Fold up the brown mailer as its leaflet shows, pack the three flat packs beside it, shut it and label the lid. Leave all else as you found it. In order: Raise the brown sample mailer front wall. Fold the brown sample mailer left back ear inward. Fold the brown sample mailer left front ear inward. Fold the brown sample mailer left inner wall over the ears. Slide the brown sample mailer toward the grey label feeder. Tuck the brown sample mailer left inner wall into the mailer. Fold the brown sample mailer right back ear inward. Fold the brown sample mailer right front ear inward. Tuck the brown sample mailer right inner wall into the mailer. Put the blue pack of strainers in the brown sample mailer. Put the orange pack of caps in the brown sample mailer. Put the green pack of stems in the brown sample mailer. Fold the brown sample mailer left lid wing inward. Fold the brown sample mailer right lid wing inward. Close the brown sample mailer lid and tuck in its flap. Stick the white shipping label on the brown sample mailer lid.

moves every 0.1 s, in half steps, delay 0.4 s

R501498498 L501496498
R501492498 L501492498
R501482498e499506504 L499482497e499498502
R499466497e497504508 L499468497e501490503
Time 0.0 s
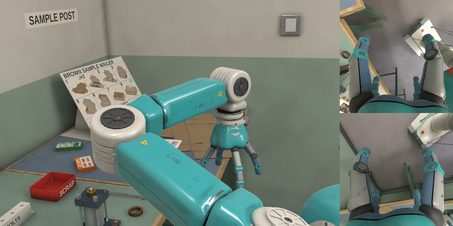C517 R624596484501600499402500481126t500427623i572500623m500572623r428500623e687552451 L529598453500600500598500519126t500573623i573500623m500427623r427500623e473555407

R499456497e495494507 L501456498e502478501
R501448498e495484504 L502448497e503472502
R501448498e496478502 L499448497e502468501
R501452498e496474502 L499452497e503466499
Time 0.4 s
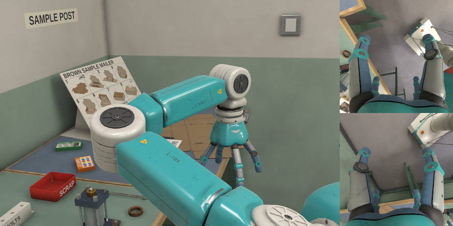C517 R624593484501600499402500481126t500427623i572500623m500572623r428500623e687553451 L528596453500600500598500519126t500573623i573500623m500427623r427500623e473555407

R499456497e497472501 L501456498e503464499
R499454497e497472501 L501456498e503464499
R501454498e497470501 L498456499e501464498
R501456498e497470501 L499456497e501464498
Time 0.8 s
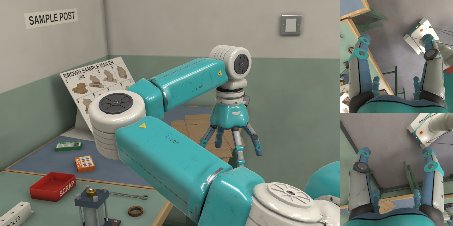C517 R624584484500600499402500481126t500427623i572500623m500572623r428500623e686549452 L529586452500600500598500519126t500573623i573500623m500427623r427500623e474549408

R501456498e497472501 L501456498e503466499
R501460498e496476502 L501458498e502470501
R501460498e496476502 L501458498e502468501
R498460499e496474502 L501460498e502466501
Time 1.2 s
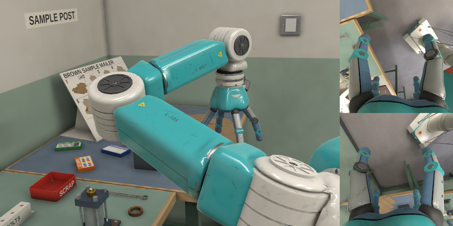C517 R624573484501600499402500481126t500427623i572500623m500572623r428500623e685543452 L528576453500600500598500519126t500573623i573500623m500427623r427500623e475541408

R498466499e496478502 L499466497e500468500
R501478498e496492502 L499480497e498482499
Re496506502 Le502502504
hold
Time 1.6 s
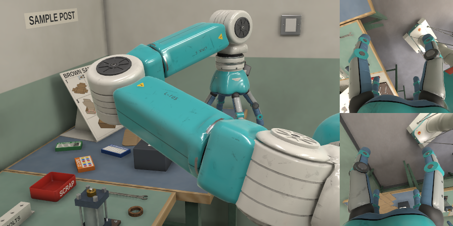C517 R624565484500600499402500481126t500427623i572500623m500572623r428500623e684537453 L529567453500600500598500519126t500573623i573500623m500427623r427500623e475533408

hold
L501494498
hold
Lt500497500i497500500m500502500r490500495
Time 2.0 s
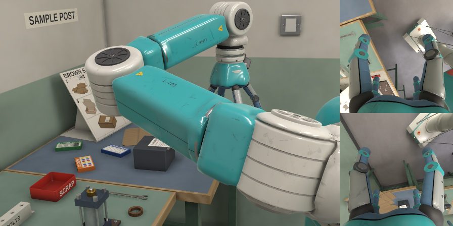C517 R624562484501600499402500481126t500427623i572500623m500572623r428500623e683535453 L529564453500600499598500519126t500573623i573500623m500427623r427500623e475530408

Lt500486504i484500504m500515504r483500490
Lt500468506i480500505m500520505r482500489
Lt500468505i480500504m500520504r484500489
Lt500465500i480500502m500520502r487500490
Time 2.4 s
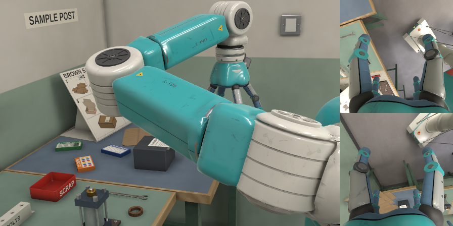C517 R624561484501600499402500481126t500427623i572500623m500572623r428500623e683535453 L529564453500600500598500519126t500573623i573500623m500427623r427500623e475530408

Lt500464492i480500501m500520501r492500493
Lt500465488i480500499m500520499
Lt500468482i480500498m500520498
Lt500472476i481500496m500519496
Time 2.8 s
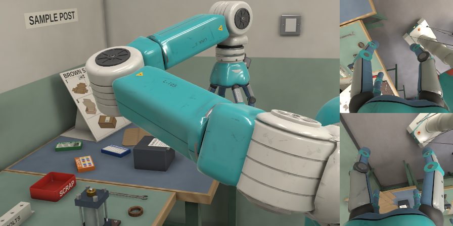C517 R624561484501600499402500481126t500427623i572500623m500572623r428500623e683535453 L529564453500600500598500519083t500542629i553500628m500446628r408500612e475530408

Lt500477474i481500495m500519495
Lt500482479i482500494m500518494
Lt500487485i482500492m500518492
Li483500491m500517491
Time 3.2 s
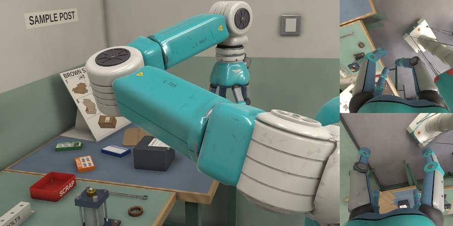C517 R624561484501600499402500481126t500427623i572500623m500572623r428500623e683535453 L529564453500600500598500519019t500501615i531500627m500469627r403500607e475530408

Lt500497494i484500490m500516490
Li485500489m500515489
L501494496i486500488m500515489
Lt500499497i486500488m500515489
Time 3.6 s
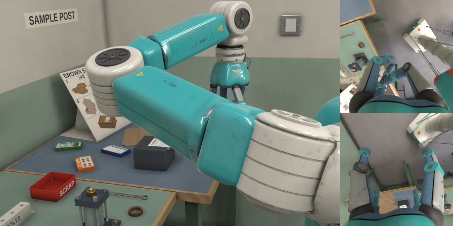C517 R624561484501600499402500481126t500427623i572500623m500572623r428500623e683535453 L529564453500600500598500519000t500480591i512500621m500487621r403500607e475530408

Li488500487
Li491500487m500514488
Lm500513488
Li493500489m500513488
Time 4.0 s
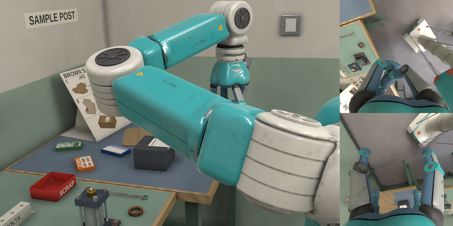C517 R624561484501600499402500481126t500427623i572500623m500572623r428500623e683535453 L529563453500600500598500519000t500477586i493500608m500494616r403500607e475530408

Li494500489m500513488 B504500496
Li494500489m500513488 B511500487
Li494500489m500512488 B520499475
R502500501 Li494500489m500512487 B529498464
R503500502 Li495500489 B537497457
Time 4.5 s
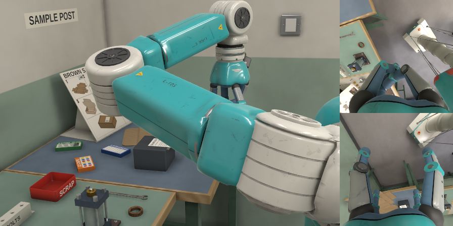C517 R624561484501600499402500481126t500427623i572500623m500572623r428500623e683535453 L529563452500600500598500519000t500477584i488500600m500499612r403500607e475530408

L502500504i495500489 B544496451
R502498501 L502498501i495500489m500512487 B552494446
B557493442
Li494500488 B562491441
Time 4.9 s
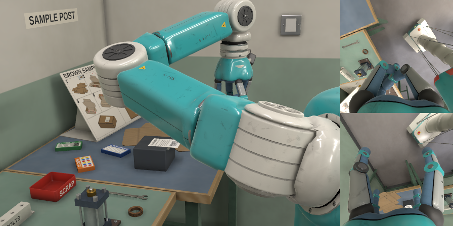C517 R631561489501600499401501488126t500427623i572500623m500572623r428500623e688535455 L534563465500600500599500512000t500477583i487500597m500500610r403500607e477530425

B565490442
Li495500488 B567488444
B567486444
R503500499500502500500 B566485444
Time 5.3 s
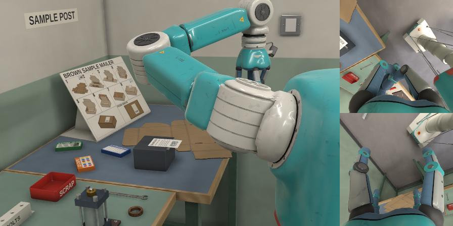C517 R653561502500600499400500507126t500427623i572500623m500572623r428500623e702535457 L553563497500600500600500492000t500476582i487500596m500501609r403500607e490530469

B562483447
R499496497 B559481453
Lm500512487 B555479460
Li495500488 B550478466
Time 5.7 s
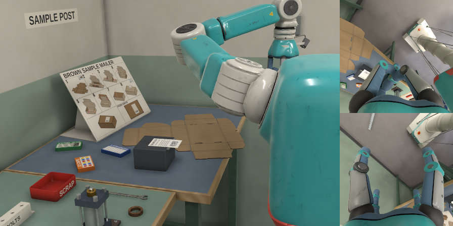C517 R682561515500600499405500531126t500427623i572500623m500572623r428500623e720535459 L584563534500600500595500469000t500476581i487500596m500501609r403500607e516530521

B544476472
B537475482
R495494494 B531474492
B523473502
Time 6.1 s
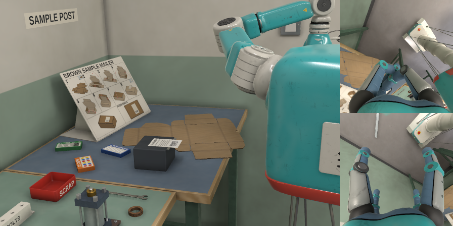C517 R711561520500600499414500551126t500427623i572500623m500572623r428500623e735535458 L619563560500600500586500449000t500476581i487500595m500501609r403500607e549530562

R497496498 B514472512
B508471521
R492494497500498500500 L492496497 B506471521
R496496499 B507473515
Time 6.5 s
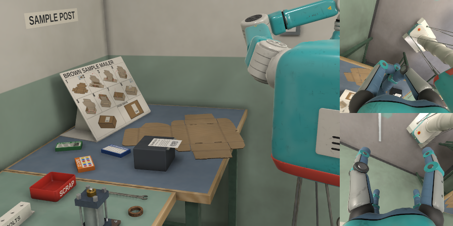C517 R727562521500600499421500561126t500427623i572500623m500572623r428500623e743535455 L640563571499600500579500439000t500476581i487500594m500501609r403500607e573530582

B510473521
B512473533
B514474548
R494496498 L494496498 B515475558
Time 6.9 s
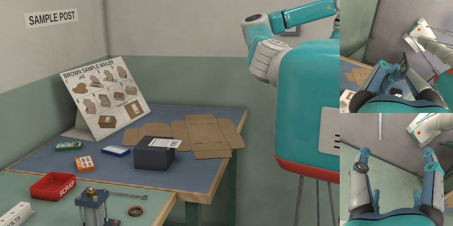C517 R727561525500600499420500560126t500427623i572500623m500572623r428500623e745535460 L640563574500600500580500440000t500476580i487500594m500501609r403500607e572530583

B517476566
R499498502 L498498499 B519478572
Li495500488 B521480579
L499498502 B523482586
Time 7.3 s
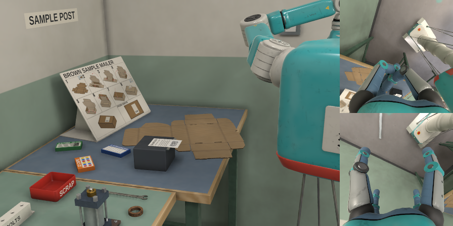C517 R728562531499600499418500557126t500427623i572500623m500572623r428500623e747535467 L639564577499600500582500443000t500476580i487500595m500501609r403500607e570530584

B524484590
L498498499 B525487593
R499498502 B526489596
L499498502500498500500 B528492600
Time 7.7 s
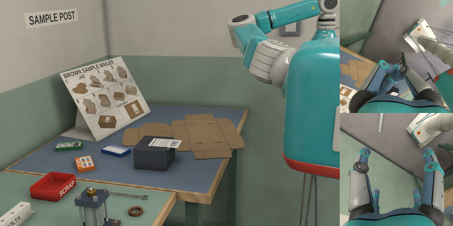C517 R723561546500600499412500548126t500427623i572500623m500572623r428500623e749535488 L630563582500600500588500452000t500476580i487500595m500501609r403500607e558530582

L499498502 B528495604
B528498605
B528502600
B529505592
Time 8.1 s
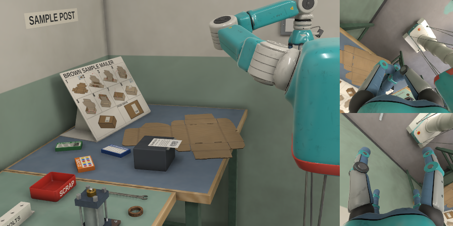C517 R709561574500600499404500528126t500427623i572500623m500572623r428500623e747535520 L610563589500600500596500472000t500476580i487500594m500501608r403500607e542530575

B529509584
B530512575
R498498499 B530514565
B529517559
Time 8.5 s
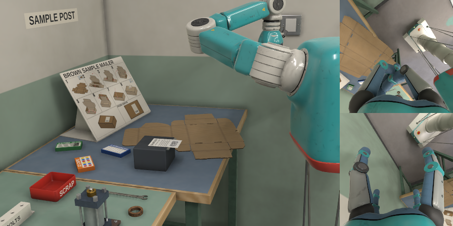C517 R682561604500600499400500500126t500427623i572500623m500572623r428500623e734535562 L582563591500600500600500500000t500476580i487500594m500501608r403500607e521530558

B529520560
B530523559
B530525559
B529527558
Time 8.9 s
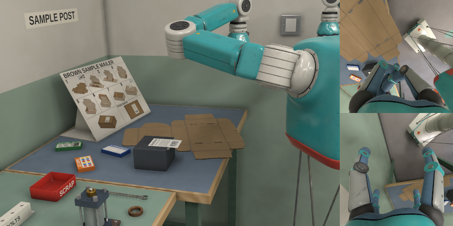C517 R649561625501600499403500474126t500427623i572500623m500572623r428500623e707535602 L557563587500600500597500526000t500476580i487500594m500501608r403500607e505530537

B528529554
L500498500500502500500 B527532551
Li495500488 B526534548
L498498499 B524536545
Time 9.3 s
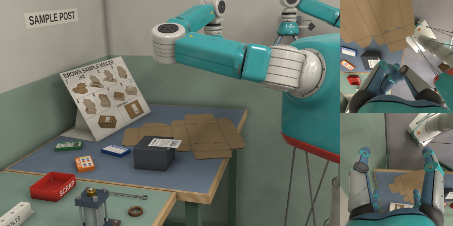C517 R610561640501600499414500449126t500427623i572500623m500572623r428500623e676535631 L532563578500600500586500552000t500476580i487500594m500501608r403500607e496530518

B522539541
B521541536
B519543531
B516544527
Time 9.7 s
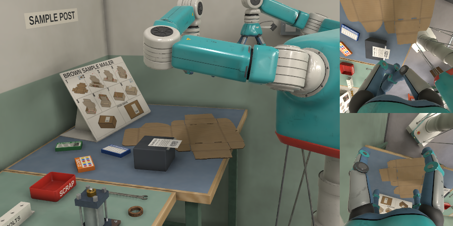C517 R580561644501600499426500433126t500427623i572500623m500572623r428500623e643535650 L515563568500600500574500567000t500476580i487500594m500501608r403500607e492530500

B514546522
R504496498 B512548516
L503496499 B510550511
B507551506
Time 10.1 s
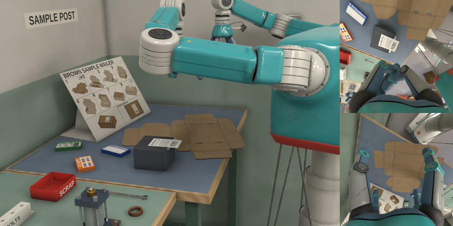C517 R548561643501600500441500419126t500427623i572500623m500572623r428500623e612535660 L500563555500600500559500581000t500476580i487500594m500501608r403500607e491530486

B505552500
B503553494
R506496499 B500554488
hold
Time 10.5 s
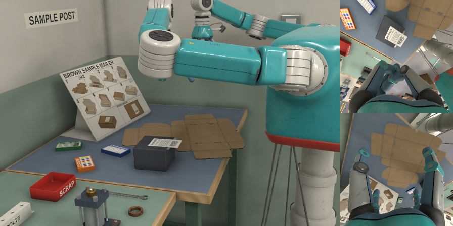C517 R531561639501600500450500413126t500427623i572500623m500572623r428500623e591535664 L492563547500600500550500587000t500476580i487500594m500501608r403500607e491530477

hold
hold
L499498497
R498498496
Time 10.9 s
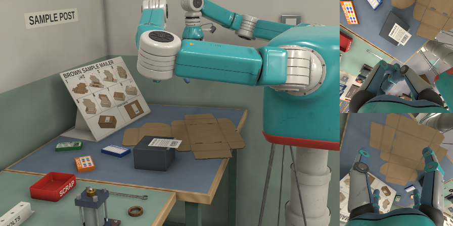C517 R522561638501600500455500411126t500427623i572500623m500572623r428500623e583535666 L488563543500600500546500589000t500476580i487500594m500501608r403500607e491530474

hold
hold
hold
hold
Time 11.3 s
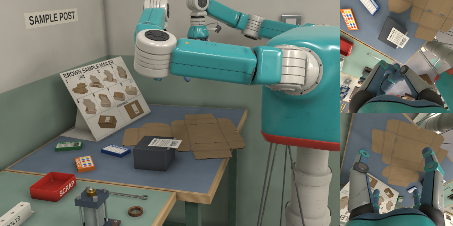C517 R526561640501600500452500412126t500427623i572500623m500572623r428500623e587535666 L489563547500600500548500587000t500476580i487500594m500501608r403500607e489530477

hold
B500500501
R504496498
R490502500499502504500 L498498499
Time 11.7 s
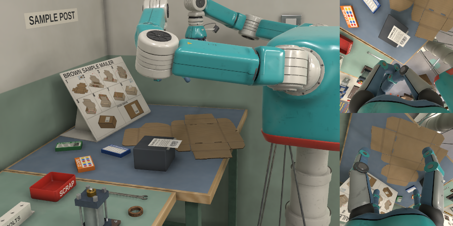C517 R524561639501600500453500412126t500427623i572500623m500572623r428500623e586535666 L489563545500600500547500588000t500476580i487500594m500501608r403500607e490530476

R477506494500504507500 L500498490500498500500
R480504491499506512500
R478510500497510515500 L506496499
R469516506498512518500e508506506 L500500507500502500500
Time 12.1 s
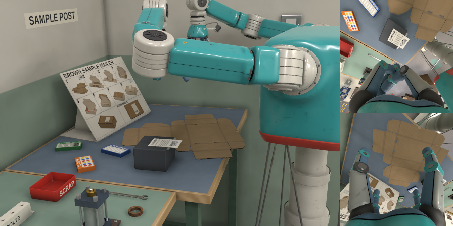C517 R525561641501600500452500412126t500427623i572500623m500572623r428500623e586535667 L488563548500600500549500587000t500476579i487500594m500501608r403500607e487530478

R461518504498514521500 L498500506
R456516504497516525500 L502496501
R452514503496516531500
R445516506496516534500e507514507
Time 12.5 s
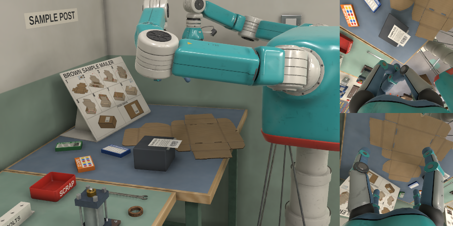C517 R519564639493600499449495414126t500427623i572500623m500572623r428500623e585537666 L489563545500600500547500588000t500476580i487500594m500501608r403500607e489530476

R438516506495516535500e507514505
R435512506493516539500e508522506
R436510505492514540500e507526505
R436504505492512543500e505524503
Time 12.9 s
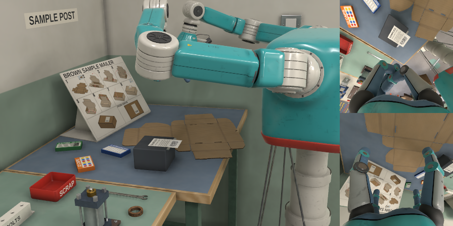C517 R509568640475597498441483421126t500427623i572500623m500572623r428500623e586540667 L489563545500600500547500588000t500476580i487500594m500501608r403500607e490530476

R436500502493510546500e505524503
R439492497491506549500e511528505 L500496500
R447488493488502550500e511528505 Li495500488
R453484487488496550500e509528504
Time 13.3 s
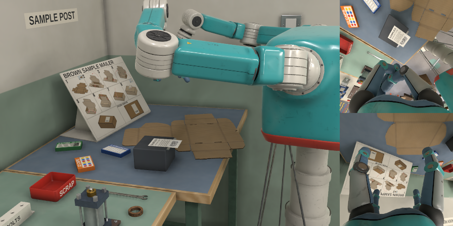C517 R496571641452588499440466428126t500427623i572500623m500572623r428500623e587543667 L489563545500600500547500588000t500476579i487500594m500501608r403500607e490530476

R462484481488492550500e509530504 Li495500488
R470480472486488549500e512530503
R483480464486482546500e511530502
R494476455488476545500e509528501 Li495500488
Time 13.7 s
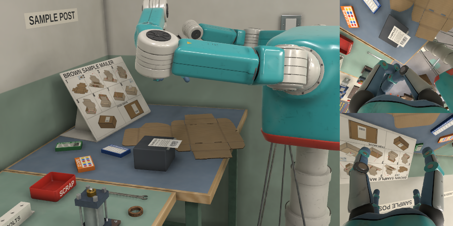C517 R481571641425566497451442435126t500427623i572500623m500572623r428500623e588549668 L488563546500600500547500588000t500476579i487500594m500501608r403500607e490530476

R505478450491470545500e509526501
R511476449499464543500e503514499 Li495500488
R515478450516462540500
R514484454532462534500e488482497
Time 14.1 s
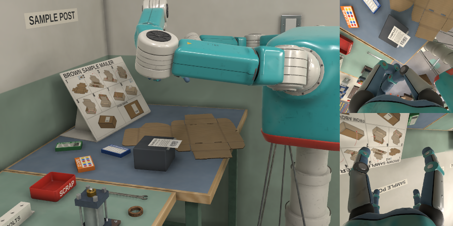C517 R472566635406531484485421440126t500427623i572500623m500572623r428500623e590555669 L489563546500600500547500588000t500476579i487500594m500501608r403500607e490530476

R514496459544462528500e483466496 Li495500488
R515512467550462519500e488462497
R520526478553462512500e486462495 Li495500488
R525540488554464503500e486462495
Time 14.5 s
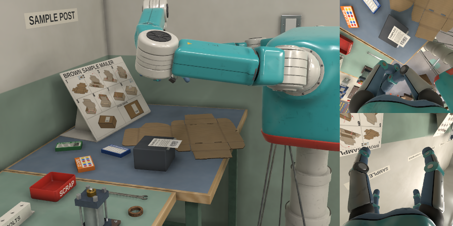C517 R474562624409502460525424440126t500427623i572500623m500572623r428500623e591558669 L489563546500600500547500588000t500476579i487500593m500501608r403500607e490530476

R527550499557466495500e489462495
R530558513556470490500e489466495 Li495500488
R531560529553474486500e493468495 Li495500488
R533560544554478481500e490464493
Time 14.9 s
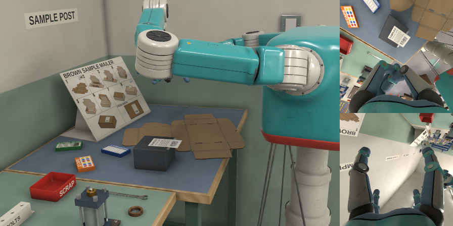C517 R477565616424507436554453430126t500427623i572500623m500572623r428500623e588550668 L489563546500600500547500588000t500476579i487500594m500501608r403500607e490530476

R532556556554482478500e490466493
R532548563550486476500e493472493
R533542569546490476500e493474493
R531532572542494478500e493472493
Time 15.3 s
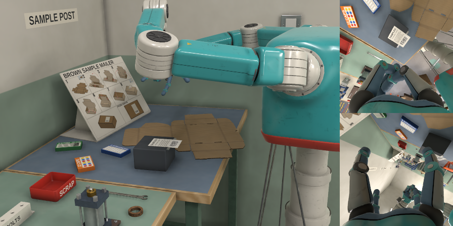C517 R484578619442540429568477431126t500427623i572500623m500572623r428500623e586543667 L489563546500600500547500588000t500476579i487500594m500501608r403500607e490530476

R531524572541498479500e493478495
R529514568537500482500e495482497
R526508561531500483500e498486496
R522504554525502485500 Li495500488m500511487
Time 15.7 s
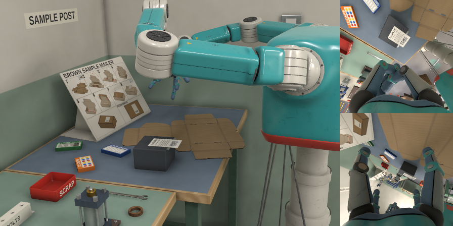C517 R491589631457569442573490433126t500427623i572500623m500572623r428500623e585537666 L489563546500600500547500588000t500476579i487500594m500501608r403500607e490530476

R518502541520502489500 Li495500488
R513498531516502491500 L502498497
R508496520511502495500
R506496509
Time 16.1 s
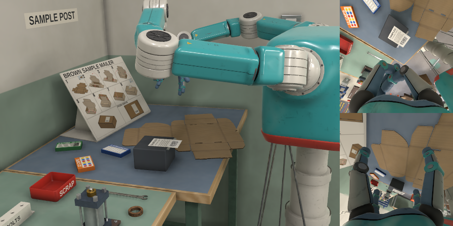C517 R498595650471590467573499432126t500427623i572500623m500572623r428500623e585532665 L489563546500600500547500588000t500476579i487500594m500501608r403500607e490530476

Li495500488
R501498498500500500500 Li495500488
hold
hold
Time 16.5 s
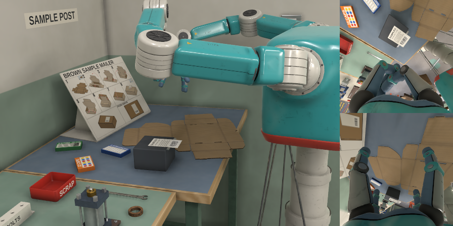C517 R501596657477595478572502431126t500427623i572500623m500572623r428500623e584530664 L489563546500600500547500588000t500476579i487500593m500501608r403500607e490530476

hold
hold
R504494498
hold
